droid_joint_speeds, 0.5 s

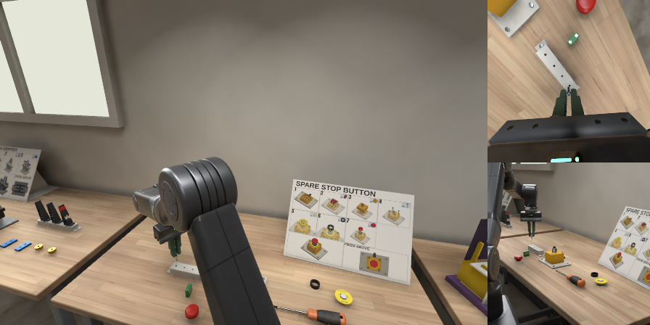R joints -65 46 62 0 72 -5, 375 519 92, 0 0 -100, -94 34 0, 8. Torso joints 416. Base. Camera -85 43 639, 85 40 -34, 43 -90 0

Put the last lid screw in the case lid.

[0.13, -0.27, 0.38, -0.01, -0.11, -1.85, 1.00, 0.000, 0.000, 0.000, 0.000]
